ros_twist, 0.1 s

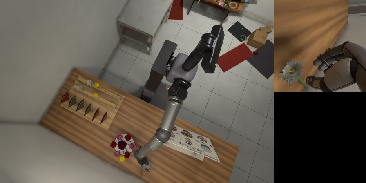R 117 -715 61, -2 -54 -84, 100 6 -7, 22, tips 13 22 104, 18 56 106, 3 56 105, -11 57 102. Base. Camera -72 -488 1427, -9 21 -97, 90 44 1

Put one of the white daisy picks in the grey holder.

twist: {linear: {x: -0.002, y: -0.003, z: -0.006}, angular: {x: 0.00, y: 0.00, z: 0.00}}
gripper: {position: 0.022}
thumb: {thumb_x: 0.000, thumb_y: 0.000, thumb_z: 0.000}
index: {index_x: 0.000, index_y: 0.000, index_z: 0.000}
middle: {middle_x: 0.000, middle_y: 0.000, middle_z: 0.000}
ring: {ring_x: 0.000, ring_y: 0.000, ring_z: 0.000}
cmd_vel: {linear: {x: 0.000, y: 0.000}, angular: {z: 0.00}}
